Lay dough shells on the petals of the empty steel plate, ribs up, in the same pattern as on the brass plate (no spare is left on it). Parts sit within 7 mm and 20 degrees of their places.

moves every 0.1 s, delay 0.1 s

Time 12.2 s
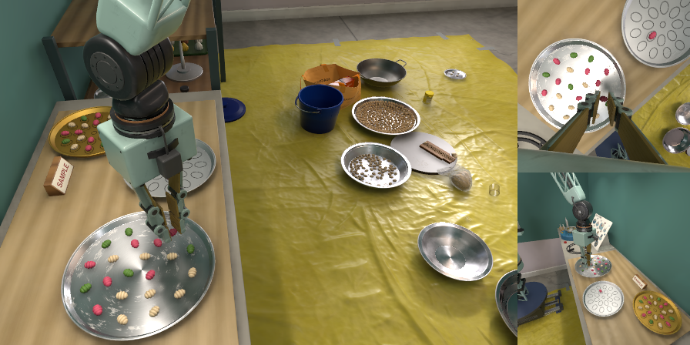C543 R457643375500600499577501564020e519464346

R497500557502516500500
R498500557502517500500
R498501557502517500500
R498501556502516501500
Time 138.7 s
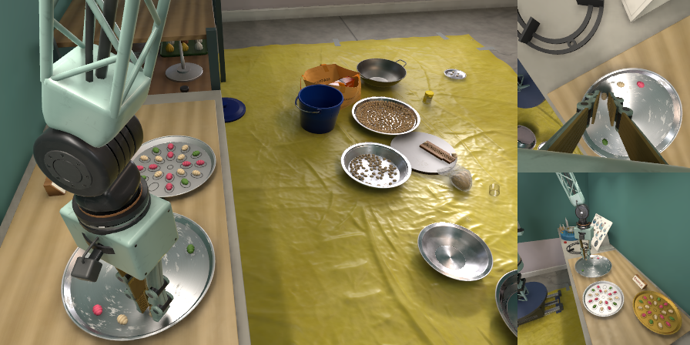C543 R454652333500600500412500548021e508464319

R500505500
R500503500
hold
hold
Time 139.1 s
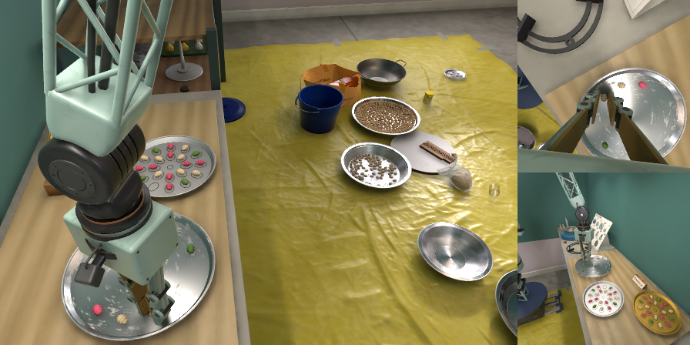C543 R454654333500600500412500548021e507465319

R500500500500500500492
hold
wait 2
R500499500
R500491500
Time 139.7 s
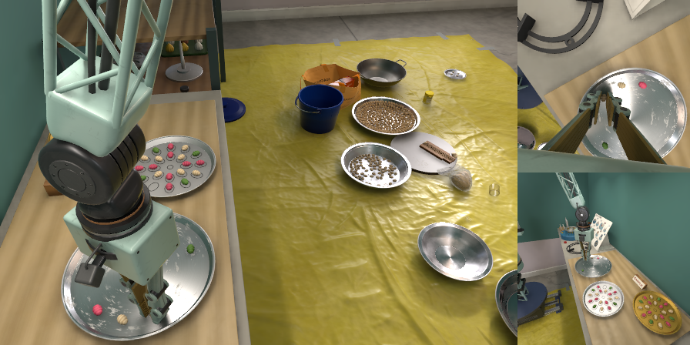C543 R454654333500600500412500548014e507465319

R500483502
R498479511
R495481523
R492486537499499500500
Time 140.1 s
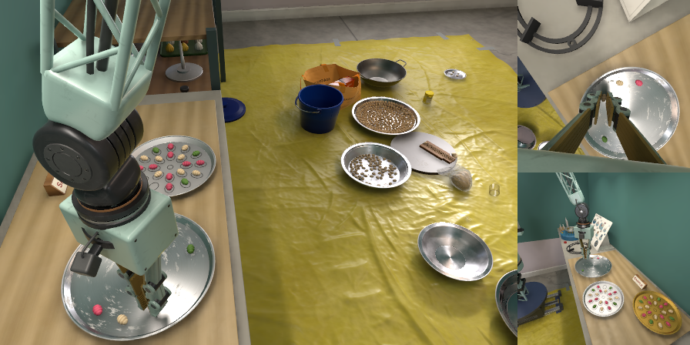C543 R454648335500600500412500548013e511461319

R490491547500498500500
R488495553500497500500
R488497554
R488500556501498500500
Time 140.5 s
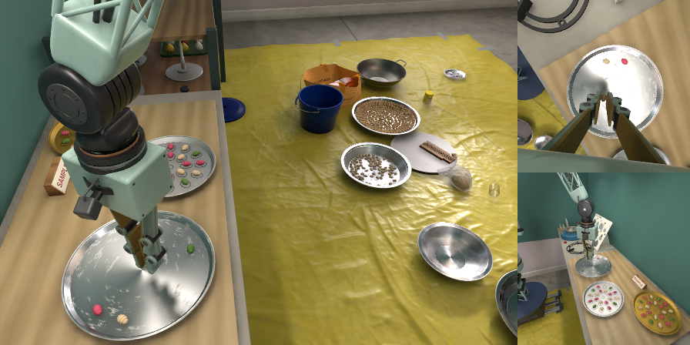C543 R450643354500600499411500545013e513462330

R488501555501498500500
R488501555502498501500
R489500555502498501500
R489501555502497501500
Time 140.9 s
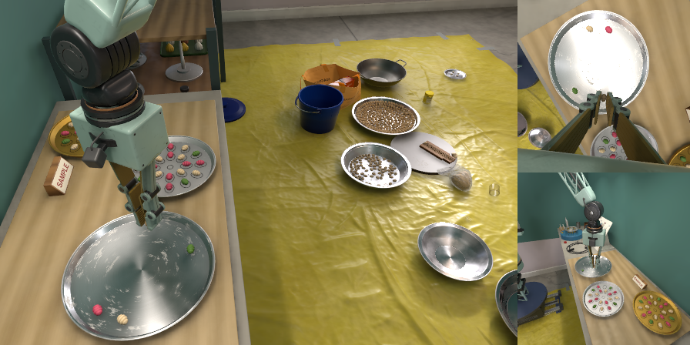C543 R444643381501600498409502542013e513471348

R488503555
R489506550502498501500
R490508544502498501500
R493510532
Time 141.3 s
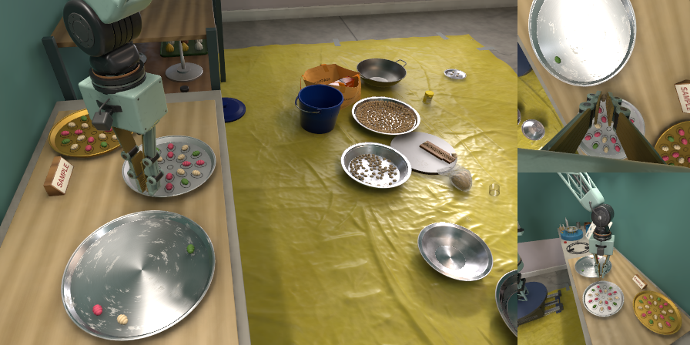C543 R440644401501600498408502539013e513479357

R495509520
R498505509
R499502503502499501500
hold
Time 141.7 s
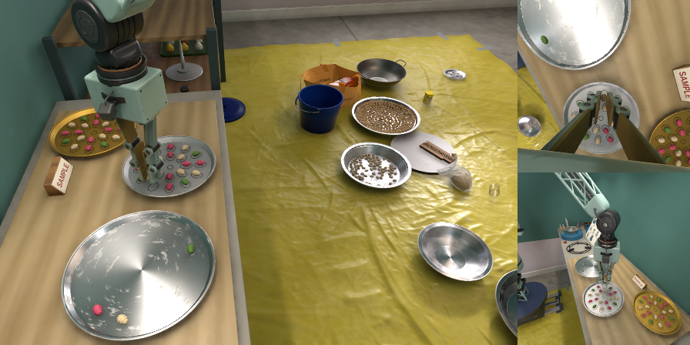C543 R438647411501600499408501538013e512485363

hold
hold
hold
R500508499
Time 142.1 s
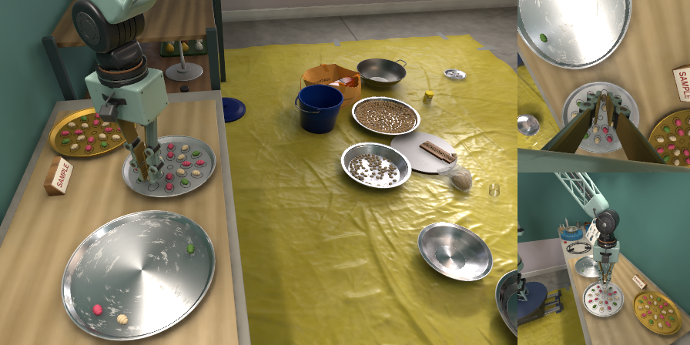C543 R438647411500600500407500538013e512485363

R500515499
R500517500
R500511500
R500505500
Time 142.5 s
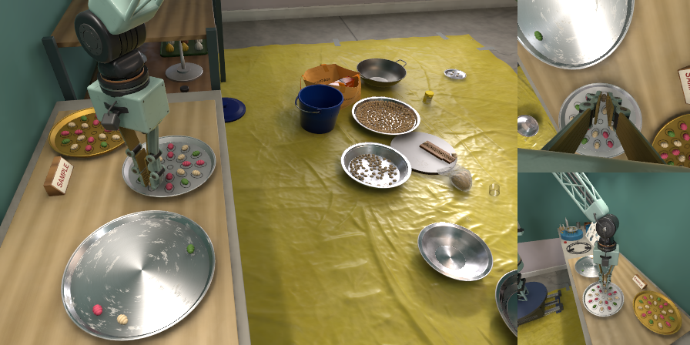C543 R438653411501600500407501538013e511488364

R500502500500500501508
hold
hold
hold
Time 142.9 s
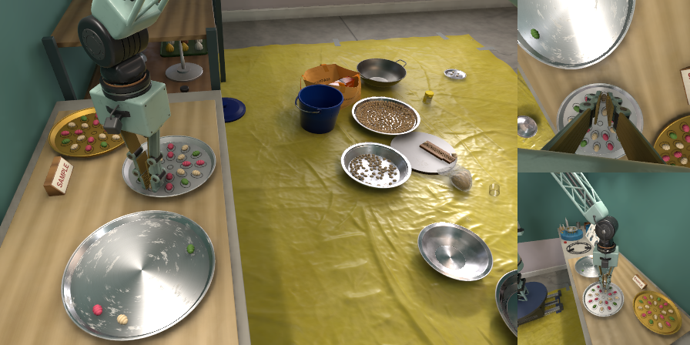C543 R438654411500600500407500538020e511489364

R500499500
R500492500
R500482500
R500469500
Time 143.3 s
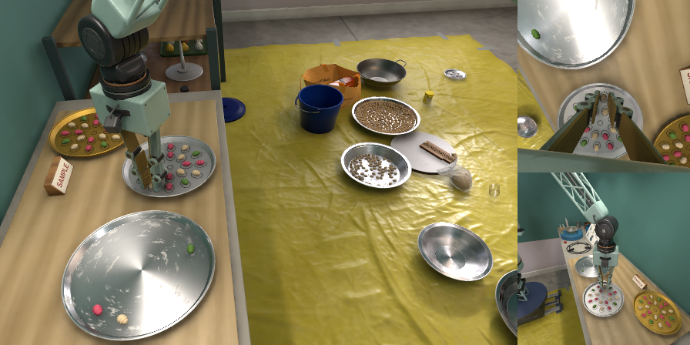C543 R438653411500600500407500538022e511488364

R500461500500500499540
R500454500500500499540
R500451500500500499540
R500453500499500499540
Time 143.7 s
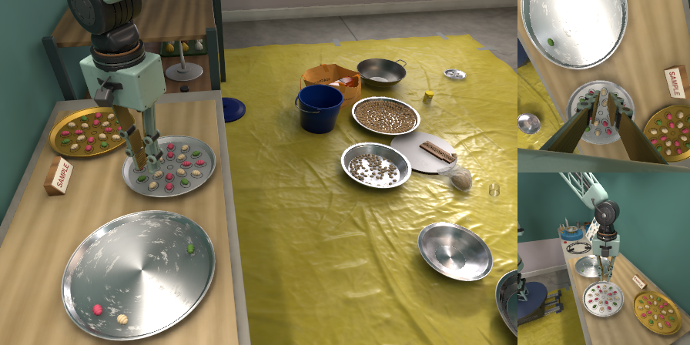C543 R438634411500600501407499538028e517475359

R500460500499500499540
R500471501499500499540
R500480500499500500540
R500491500500500500540
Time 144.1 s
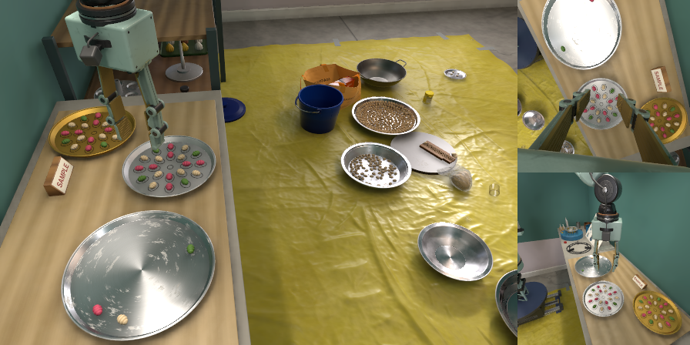C543 R438618411500600500407500538085e522468357

R500498500500500499540
R499501500500500499540
R500501500500500500540
R500500500500500500540
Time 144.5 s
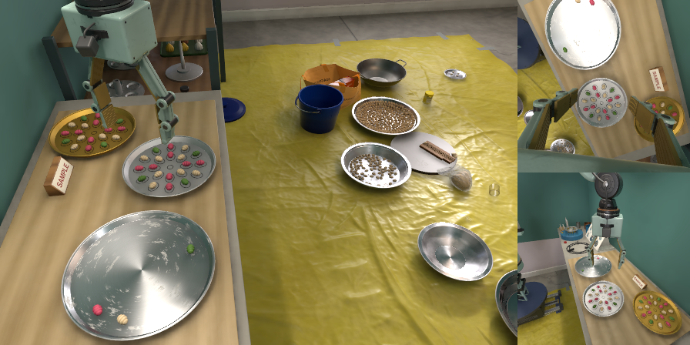C543 R438617411500600500407500538142e521468357

R500500500500500500527
hold
hold
hold
